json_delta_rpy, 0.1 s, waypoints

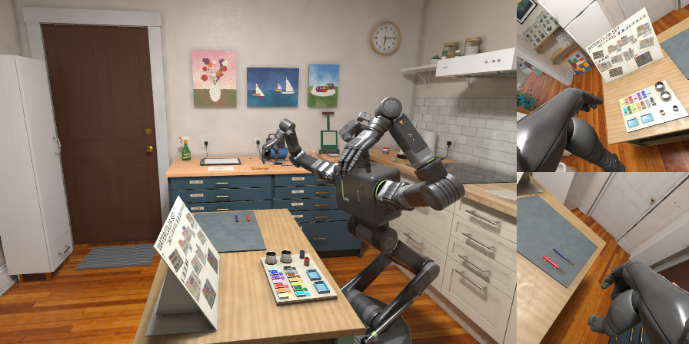R 353 -422 283, 0 0 -100, 98 -19 0, 32, tips 15 14 124, 15 79 125, 7 44 74, -10 41 66, -22 39 59. L 412 339 399, 0 0 -100, -100 0 0, 96, tips 15 12 123, 21 -106 124, 4 -106 125, -13 -107 122, -28 -104 102. Base. Camera 1095 1116 632, -39 -89 -23, -92 40 0

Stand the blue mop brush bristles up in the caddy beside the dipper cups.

{"right": {"position": {"x": 2.4, "y": 5.5, "z": 2.0}, "rotation": {"roll": -0.2, "pitch": 0.1, "yaw": 0.0}, "thumb": {"thumb_x": 0.1, "thumb_y": -0.3, "thumb_z": 0.0}, "index": {"index_x": 0.0, "index_y": 0.2, "index_z": 0.0}, "middle": {"middle_x": 0.0, "middle_y": 0.1, "middle_z": -0.7}, "ring": {"ring_x": 0.0, "ring_y": -0.1, "ring_z": -0.4}, "little": {"little_x": 0.3, "little_y": 0.2, "little_z": -1.0}}, "left": {"position": {"x": 2.4, "y": 5.5, "z": -2.0}, "rotation": {"roll": -0.2, "pitch": 0.0, "yaw": 0.1}}, "base": {"forward": -4.6, "left": -10.0, "turn_left": -2.8}}
